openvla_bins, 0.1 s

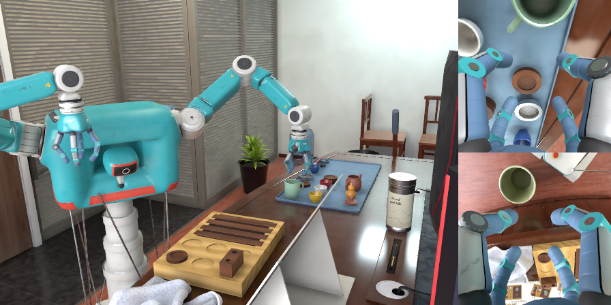R -404 15 1071, 3 96 27, 98 -9 19, 51, tips 0 -32 123, 32 0 123, 0 32 123, -32 0 123. L 268 66 1534, 2 96 27, -91 13 -40, 64, tips 0 39 123, 39 0 123, 0 -38 123, -39 0 123. Base. Camera 564, -3 -96 -26

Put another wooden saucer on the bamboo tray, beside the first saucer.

128 128 128 128 128 128 103 128 128 128 128 128 128 128 128 128 128 128 128 135 133 139 128 129 128 129 128 128 128 128 128 128 128 128 128 128 128 128 128 128 128
